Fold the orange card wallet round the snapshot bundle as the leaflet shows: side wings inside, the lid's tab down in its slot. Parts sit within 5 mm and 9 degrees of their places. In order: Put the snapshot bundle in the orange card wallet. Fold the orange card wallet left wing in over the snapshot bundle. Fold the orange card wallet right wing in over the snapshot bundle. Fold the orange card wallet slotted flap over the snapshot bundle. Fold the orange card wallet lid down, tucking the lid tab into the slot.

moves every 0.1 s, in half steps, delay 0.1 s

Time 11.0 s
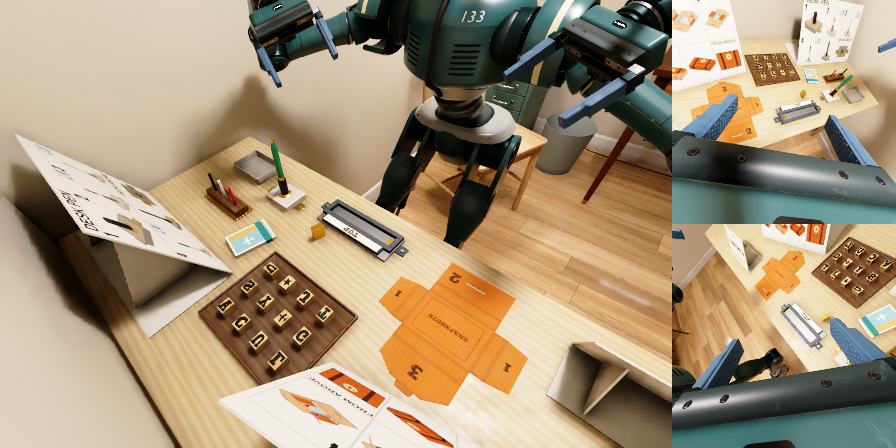C546 R479564413540566436408524468110e448582499 L562559362417552482474492596110e648594365

hold
B501502501
B504507503
B509515506
B514522510
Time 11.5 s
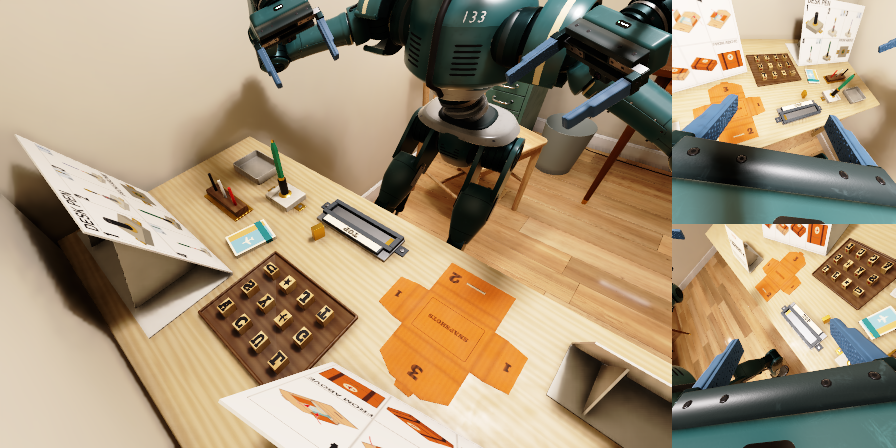C546 R480564411540566436408524468110e448582498 L563559360417552482474492596110e649594364

B517528513
B520532514
B521534515
B522535516
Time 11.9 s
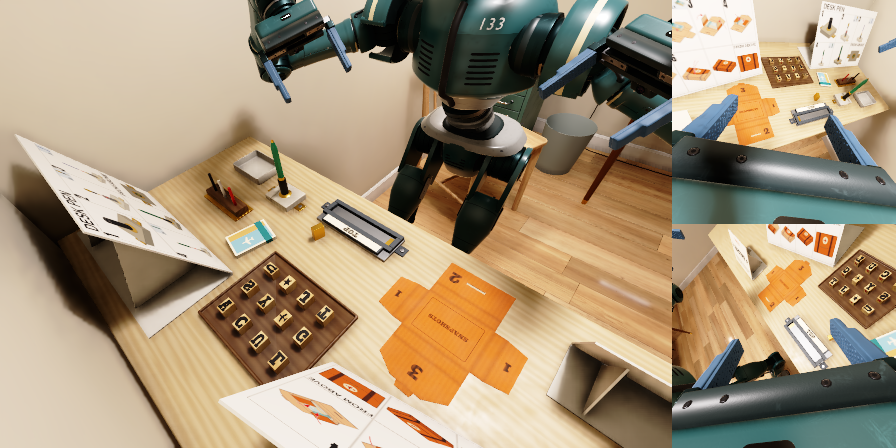C546 R486564394542566438410524464110e451582481 L571559346418552479470492595110e655594355

B521534515
B519532514
B516528512
B513522510
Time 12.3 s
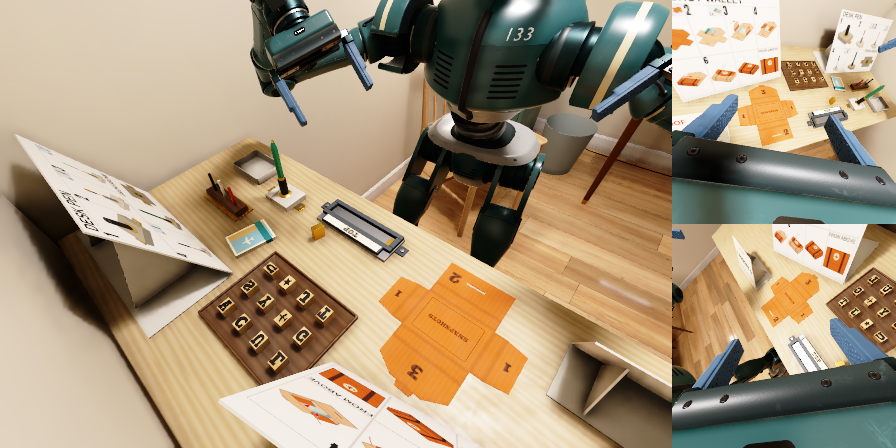C546 R494564374545566440411524461110e455582459 L581559330419552475466492594110e665594342

B510515507
B505508504
hold
hold
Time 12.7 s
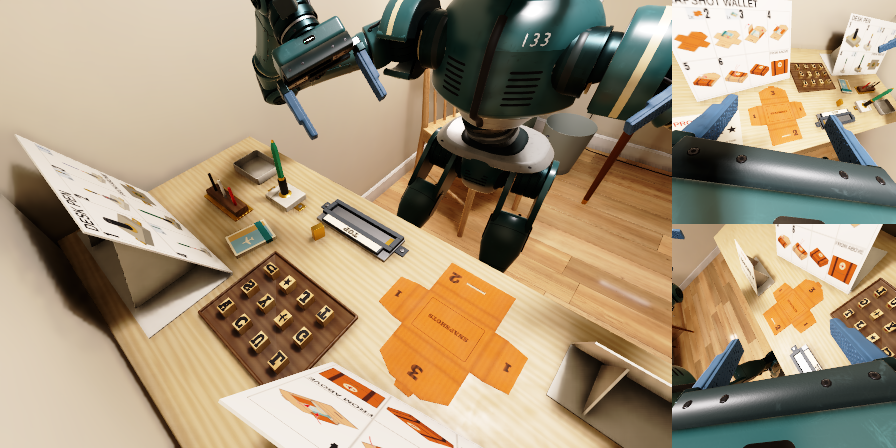C546 R497564366546566440412524459110e457582449 L585559323419552474464492593110e670594336

hold
hold
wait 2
R496502500 L498502500502500500500
R478512504502498504500 L488518500508504500500
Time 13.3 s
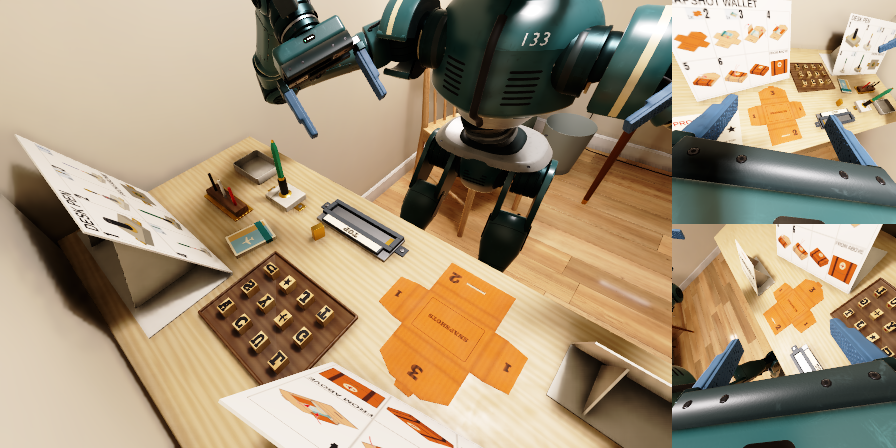C546 R497564366546566440412524459110e457582449 L585559324419552474464492593110e670594336

R456524509504498506500 L476538499516508500500
R434538513506496510500 L462558501522512498500
R420546514506496512500 L454568505522512496500
R414554516508494514500 L450574509520512494500
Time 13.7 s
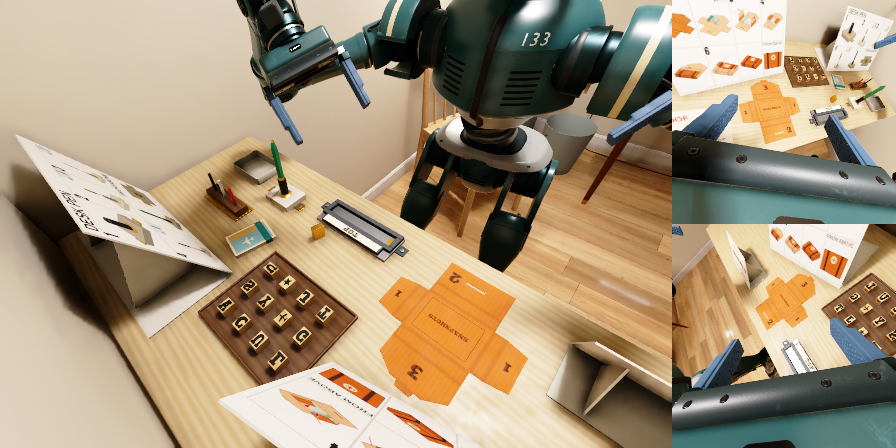C546 R489569368544569443412521458110e457583453 L580566324418555483469482593110e669598337

R410558518508494514500 L448578513516508490500
R408564518510494516500 L448580517510504486500
R410566516508496516500 L448578519506500482500
R414568516508496514500 L452576519502498482500
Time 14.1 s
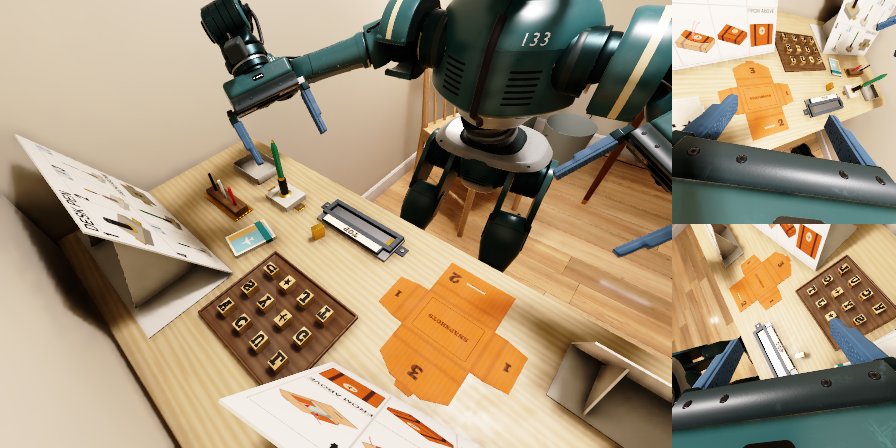C546 R470581371539576448412515455110e457585459 L569583326422562495473473592110e667600337

R416572516510494514500 L456574519498496480500
R418578516510494514500 L458576521494492478500e443520473
R424582514510494514500 L458580521493488476500e427534474
R432588513510494516500 L461584523491486474500e420540480
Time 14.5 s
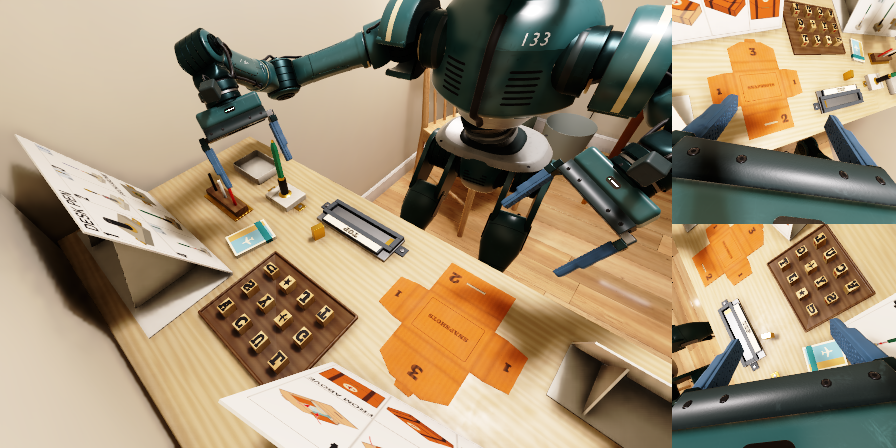C546 R453596375533583455413509452110e457586462 L560599329432573492466478591110e660600332

R440590511508494516500 L468584521489486472500e418540486
R452592509508494514500 L476580519489484472500
R464586507508494512500 L484574516491484474500
R478574504508496510500 L492564510494488480500
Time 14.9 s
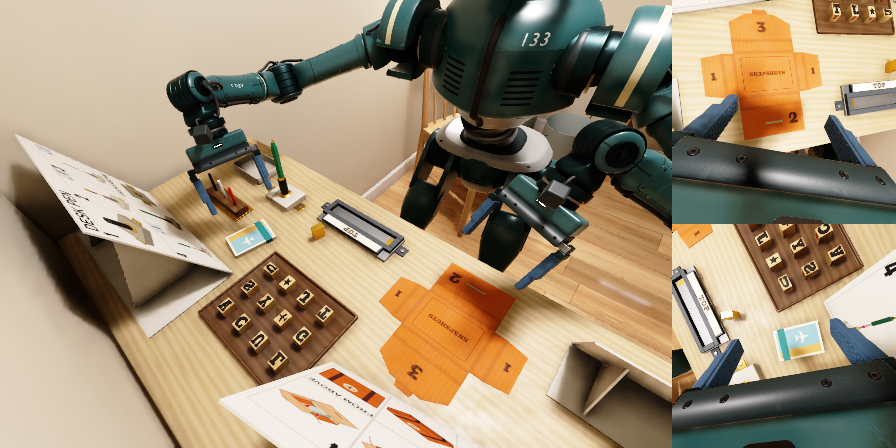C546 R440615377526589462414503448110e458590462 L552617334449584480453493588110e644608329

R490558504506498508500 L498552504498494488500
R498534502 L500532502500498494500
R500512500
hold
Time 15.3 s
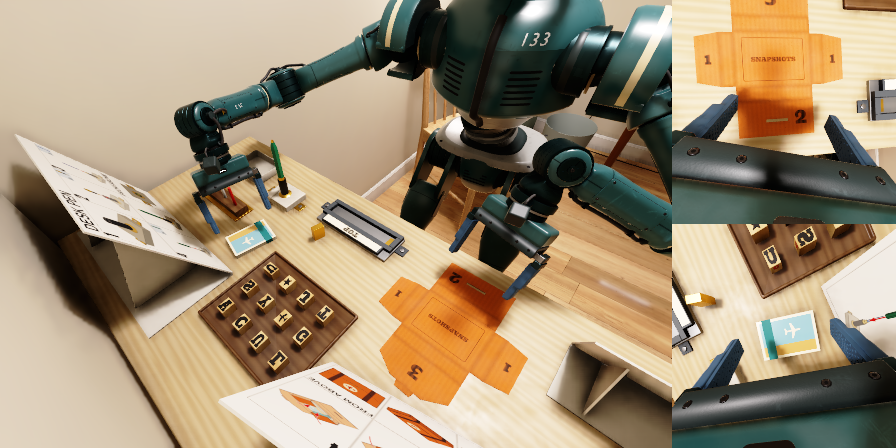C546 R437628378522591466416500446110e459593462 L551628335460588476448500585110e638612330

hold
R500522502 L502526496500500500460
R500546502 L502552492
R500562504 L502566494500498500500
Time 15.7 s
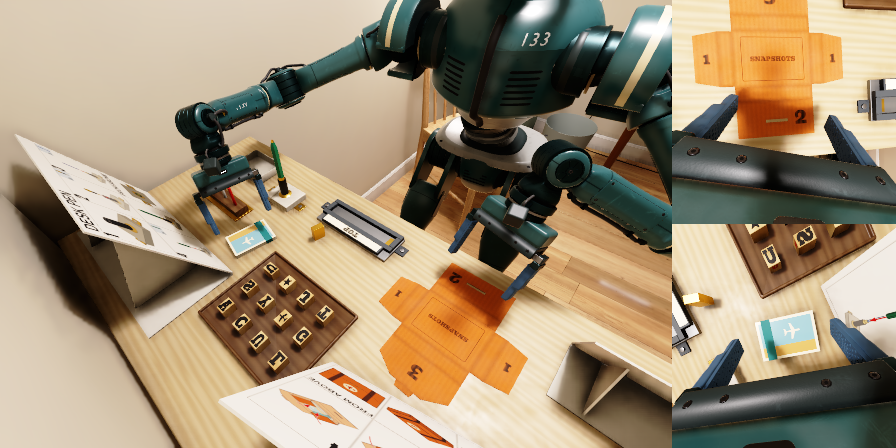C546 R437629378522591466416500446110e459593462 L551630335460588476448500585106e639612331

R500556502 L502560496
R500546500 L502546498
R500534500 L500528500
R500518500 L500512500
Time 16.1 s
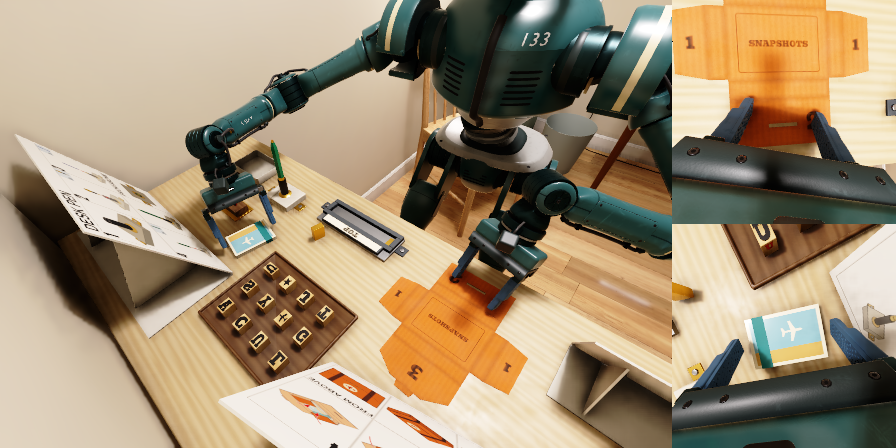C546 R437641379522591466416500446110e461597463 L552642334460588475447500585070e644615335

hold
hold
hold
R500500500500500500480 L498506504502498500500
L496506510502494500500
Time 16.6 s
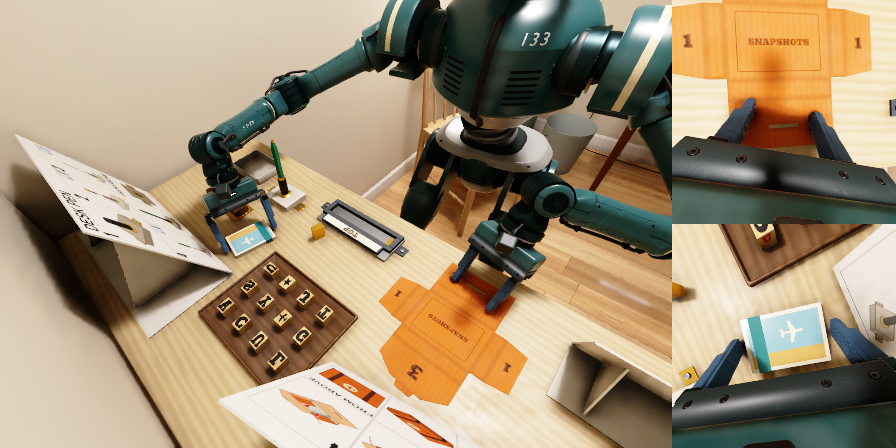C546 R437643379522591466416500446110e461598463 L552643334460588474447501585070e645615335

L490506520502488500500
L485506530504484500500
L479506538504480500500
L477506542504478500500e444524509
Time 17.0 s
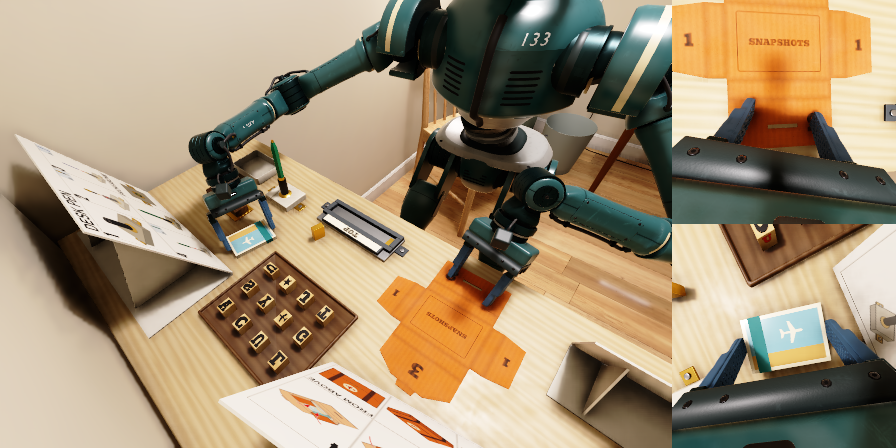C546 R437643379522591466416500446099e461598464 L550643336462588471441501581071e640618336

L475506543504476500500e440514503
R500498500 L477506542504476500500e440506499
R500486500 L477506540504478500500e444502497
R500470500 L479506534504482502500e450498495
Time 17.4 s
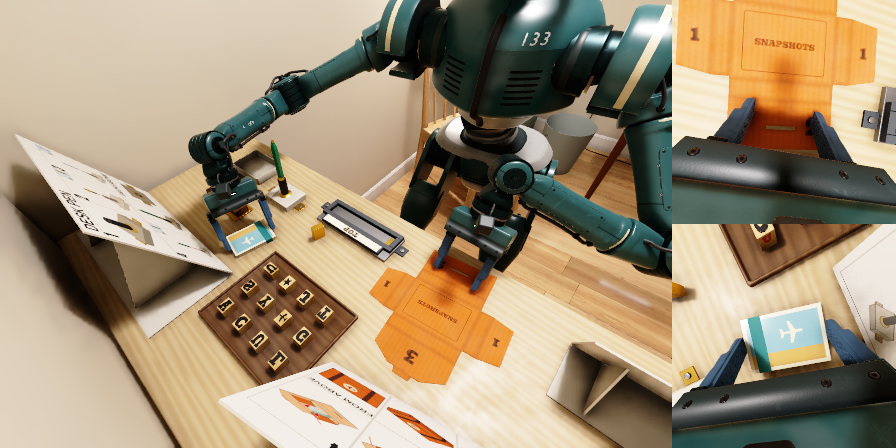C546 R437643379522591466416500446099e461598464 L546643344468588465429502570071e628622337

R498452498 L485506524504486500500e464496495
R500444500 L490506516504492500500e478496496
R500458500 Le492498498
L498506506504498502500
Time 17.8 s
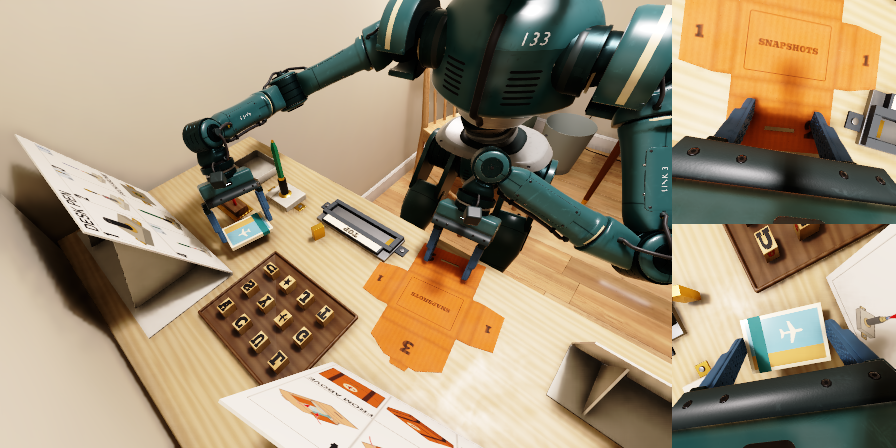C546 R437634379522591466416500446099e460595463 L543643348471588462422502562071e620621336

hold
hold
hold
Re496488504
Re490470510
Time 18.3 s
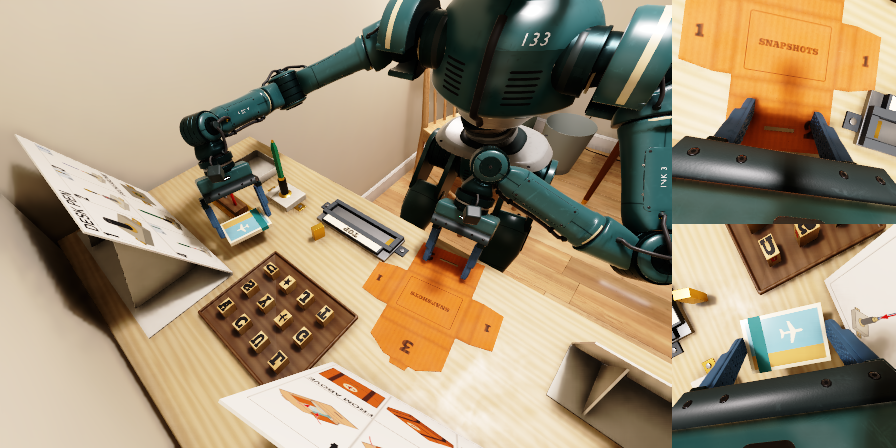C546 R437632379522591466416500446099e460594463 L542643349471588461421501562071e619621336

Re488462512
Re488462508
R502500498e490462508
Re492462508
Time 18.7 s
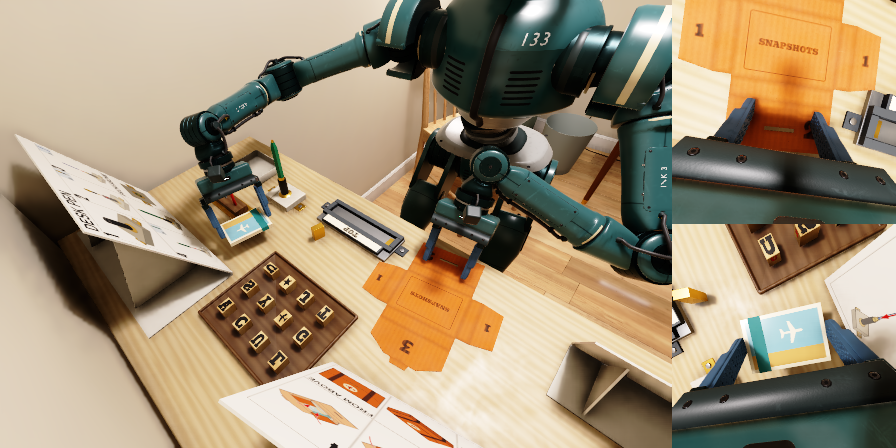C546 R437632379522591466416500446099e457587465 L542643349471588461421501562071e619621336

R500500500e492464504
Re494466504
Re494466502
Re494464498
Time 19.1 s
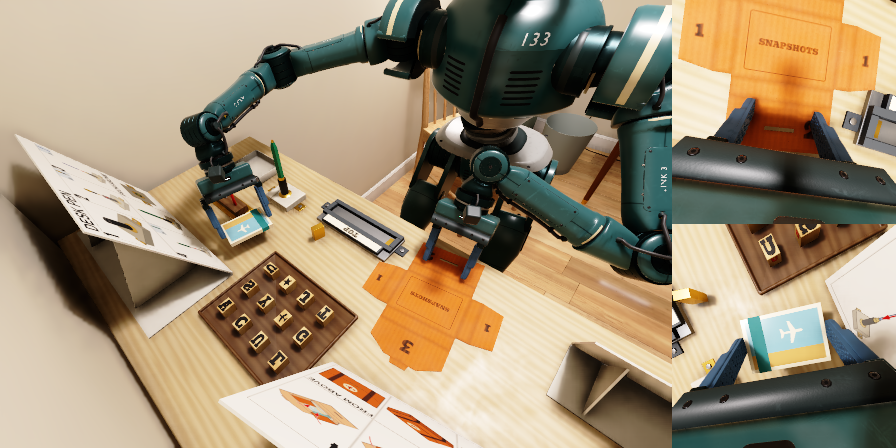C546 R437633379521591466415500447099e456580466 L542643349471588462421501562071e619621336

R502500500e496466500
Re496466498
R500500500
hold
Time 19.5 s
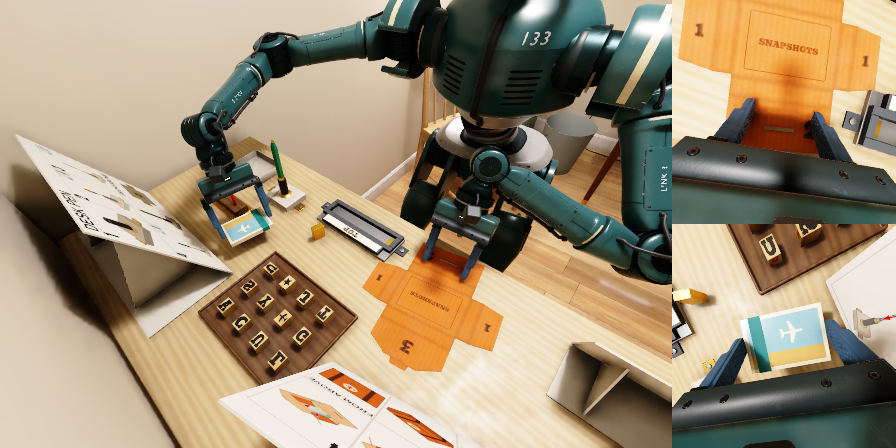C546 R437633379521591466416500446099e455573466 L542643349471588462421501562071e619621336

R500500500500500498500
hold
hold
R510480494500502500500 L496506502504498500500e498494496
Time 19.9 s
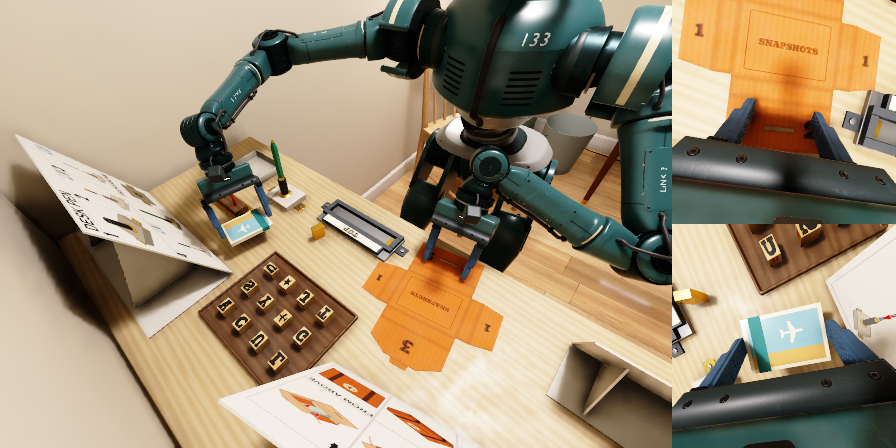C546 R437632379522591466415500447099e455572466 L542643349471588462421501562071e619621336

R526462487502506500500 L492506500504496500500e492490492
R551456473504514502500 L492504500e492488490
R573470462506524502500 L496500500e496486488
R589478454504528502500 L498484500e492476480
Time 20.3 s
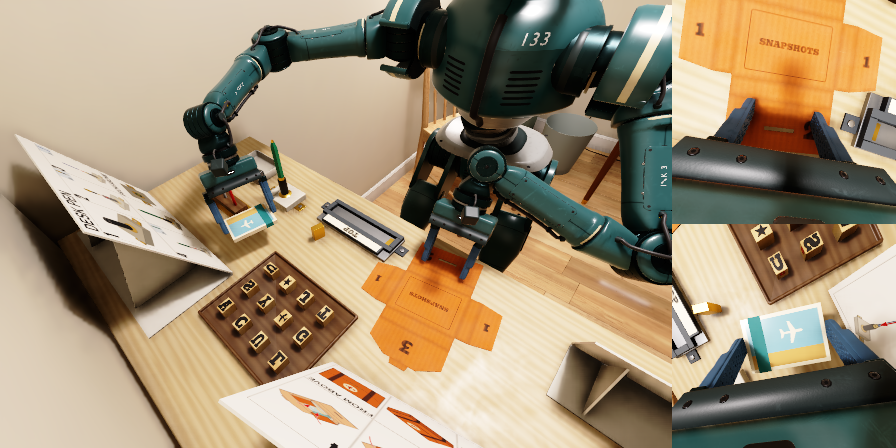C546 R443627376520592466413500451099e455570466 L542643349473588462420501560071e618619334

R595486450504530500500 L500464498502500502470e487464472
R599492448504530500500 L506448486502500500500e491446460
R599496448504532500500 L513446470502500498500e503430452
R599500450502532500500 L519452458502500496500e519422450
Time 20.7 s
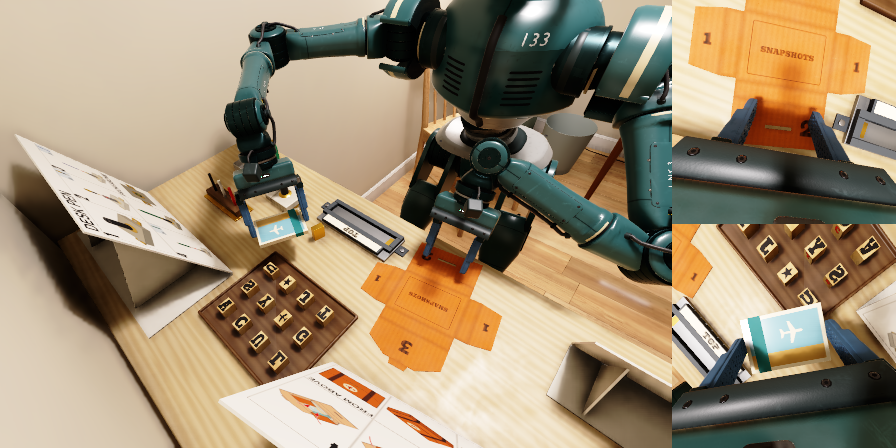C546 R462623366512593465405501470099e455567460 L542637348472588463420500560061e616612328

R597500450502532500500 L521458454e533422457
R597504450502530500500 L523466448502500498500e545422463
R597504448500530502500 L523474442504500498500e553438475
R599506448500532502500 L525482439504500496500e554458487
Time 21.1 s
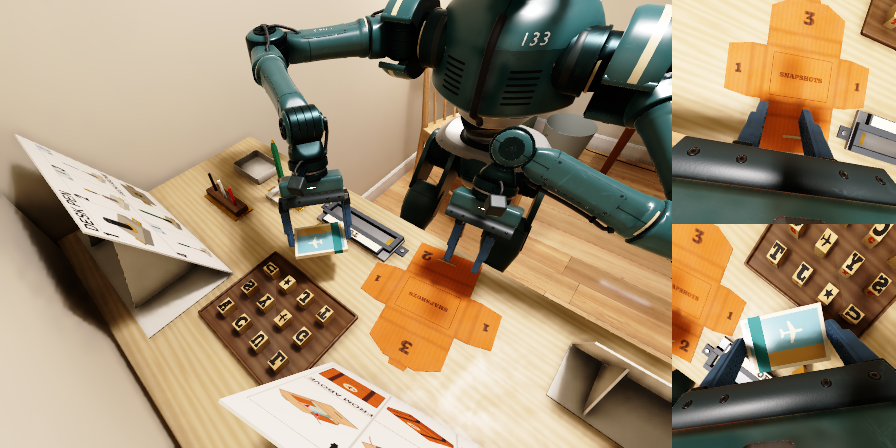C546 R482623355503594465400500492099e456564445 L546627338473589464420500560040e622596319

R599508448500532500500 L525486439
R597512448498532500500 L527492439502500498500
R597514450498532500500 L527498437502500498500
R597518450496530502500 L527502437504500496500
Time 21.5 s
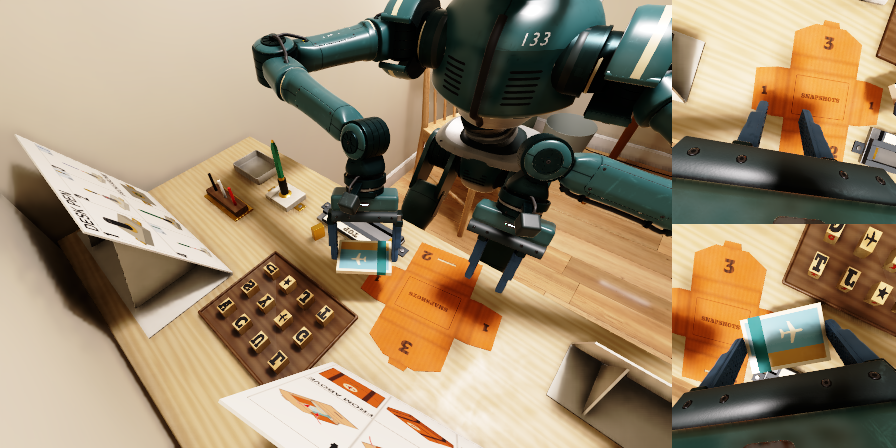C546 R503625344494594466401500514099e464564425 L551624326475591466420500560040e633589318

R595522450496530502500 L525504437
R587530454496530500500 L523506442502498498500
R575536462494532500500 L523508448502498498500
R553544473494530500500 L519508456502500498500
